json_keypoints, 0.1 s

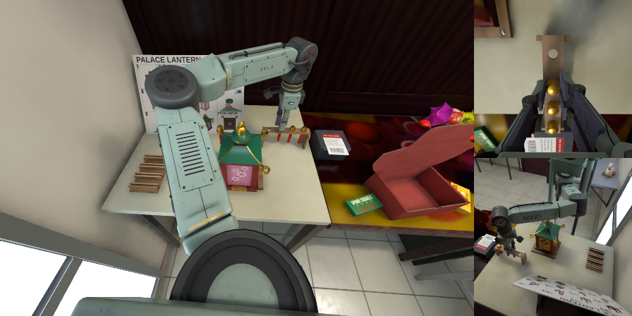R 762 -132 114, 0 0 -100, 100 1 0, 20. Base. Camera 232 5 547, 63 4 -78, 7 -100 0
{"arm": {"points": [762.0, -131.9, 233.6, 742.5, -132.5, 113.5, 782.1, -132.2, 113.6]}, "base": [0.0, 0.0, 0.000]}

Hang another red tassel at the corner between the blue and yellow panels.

{"arm": {"points": [761.9, -131.9, 260.1, 747.3, -132.7, 140.1, 777.1, -131.7, 140.1]}, "base": [-0.1, 0.0, 0.000]}
